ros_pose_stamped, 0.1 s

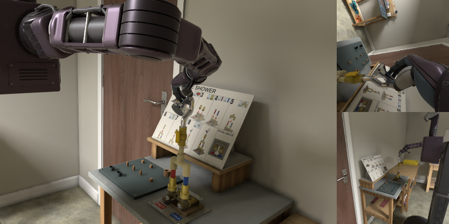R 436 -225 358, 54 25 -80, -15 97 20, 11, tips 13 27 104, 20 50 105, 5 50 105, -9 36 47, -18 35 43. Base. Camera -124 -842 513, 61 76 -23, 79 -62 6
pose: {position: {x: 0.4362, y: -0.2253, z: 0.3580}, orientation: {x: -0.044, y: 0.948, z: 0.120, w: 0.292}}
gripper: {position: 0.0110}
thumb: {thumb_x: 0.0129, thumb_y: 0.0265, thumb_z: 0.1042}
index: {index_x: 0.0198, index_y: 0.0501, index_z: 0.1052}
middle: {middle_x: 0.0051, middle_y: 0.0502, middle_z: 0.1050}
ring: {ring_x: -0.0085, ring_y: 0.0356, ring_z: 0.0470}
little: {little_x: -0.0181, little_y: 0.0346, little_z: 0.0429}
base: {forward: 0.0000, left: 0.0000, turn_left: 0.000}

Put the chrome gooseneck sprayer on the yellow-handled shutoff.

pose: {position: {x: 0.4357, y: -0.2250, z: 0.3548}, orientation: {x: -0.044, y: 0.948, z: 0.119, w: 0.293}}
gripper: {position: 0.0000}
thumb: {thumb_x: 0.0138, thumb_y: 0.0379, thumb_z: 0.1012}
index: {index_x: 0.0190, index_y: 0.0446, index_z: 0.1034}
middle: {middle_x: 0.0046, middle_y: 0.0444, middle_z: 0.1022}
ring: {ring_x: -0.0088, ring_y: 0.0350, ring_z: 0.0476}
little: {little_x: -0.0176, little_y: 0.0338, little_z: 0.0437}
